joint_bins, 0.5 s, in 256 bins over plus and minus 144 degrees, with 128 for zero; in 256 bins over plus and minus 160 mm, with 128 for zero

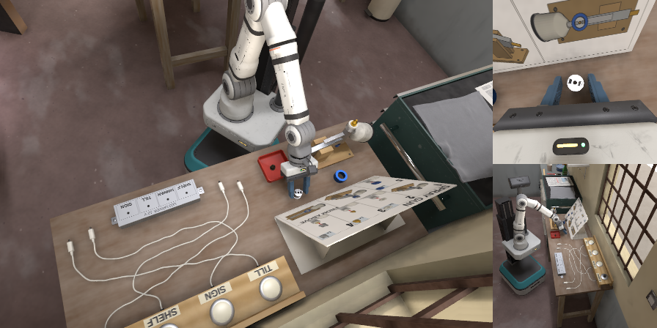R joints -58 5 127 -12 17 -162, 331 412 24, 34 42 -84, 78 -63 0, 44. Torso joints 281. Base. Camera 771 348 902, -43 -14 -89, -52 84 12

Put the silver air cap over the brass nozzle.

128 128 128 128 128 128 39 128 128 128 128
